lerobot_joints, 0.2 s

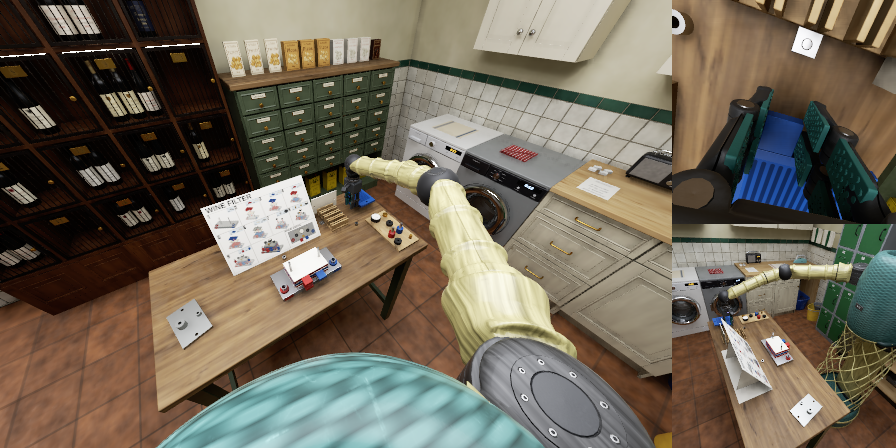R joints 82 37 74 47 99 71 -93, 958 -468 51, 0 -1 -100, 98 21 0, 31. Torso joints 821. Base. Camera 127 -32 812, 66 -27 -70, -38 -92 0
{"j1.pos": 81.9, "j2.pos": 36.6, "j3.pos": 74.2, "j4.pos": 46.6, "j5.pos": 99.1, "j6.pos": 70.7, "j7.pos": -92.7, "grip.pos": 28, "t1.pos": 820.8, "forward.pos": 0.0, "left.pos": 0.0, "turn_left.pos": 0.0}

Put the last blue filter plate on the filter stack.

{"j1.pos": 85.6, "j2.pos": 42.0, "j3.pos": 73.0, "j4.pos": 58.8, "j5.pos": 97.4, "j6.pos": 71.4, "j7.pos": -86.1, "grip.pos": 19, "t1.pos": 820.9, "forward.pos": 0.2, "left.pos": 0.0, "turn_left.pos": 0.0}
